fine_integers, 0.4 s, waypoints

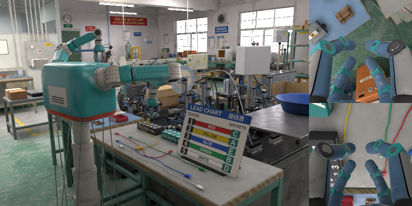R 429 -167 169, 2 12 -99, -59 80 9, 24, tips 0 -19 123, 19 0 123, 0 19 123, -19 0 123. L 427 346 510, 0 -1 -100, 0 -100 1, 24, tips 0 19 123, 19 0 123, 0 -19 123, -19 0 123. Base. Camera -849 -1359 628, 72 66 -21, 67 -74 -2
42929,-16739,16946,-9600,29303,1693,2406,0,-1861,12287,1894,0,12309,0,1885,12304,-1927,0,12300,42658,34615,50982,31343,6,-15,2406,0,1875,12301,1858,0,12286,0,-1872,12311,-1855,0,12286,0,0,0

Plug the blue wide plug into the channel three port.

35732,-29819,15025,-9866,30659,-2803,2420,0,-1849,12294,1872,0,12248,0,1915,12362,-1899,0,12289,42665,34600,50981,31346,7,-5,2399,0,1848,12332,1888,0,12297,0,-1902,12323,-1885,0,12298,0,1,-4
